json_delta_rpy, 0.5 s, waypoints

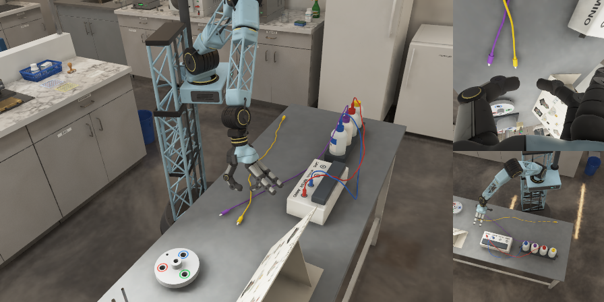R 358 -636 132, 15 -33 -93, 95 -23 23, 30, tips 0 -28 158, 30 125 157, 0 25 161, -30 119 162. Base. Camera 534 -1726 1039, -18 82 -55, 98 18 -6

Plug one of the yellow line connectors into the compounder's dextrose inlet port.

{"arm": {"position": {"x": -26.8, "y": -31.2, "z": -64.0}, "rotation": {"roll": -4.8, "pitch": 9.8, "yaw": 11.0}, "thumb": {"thumb_x": 0.0, "thumb_y": -0.4, "thumb_z": -0.2}, "index": {"index_x": 0.0, "index_y": -0.3, "index_z": 0.1}, "middle": {"middle_x": 0.0, "middle_y": 0.1, "middle_z": -0.1}, "ring": {"ring_x": 0.0, "ring_y": 5.6, "ring_z": -5.6}}}
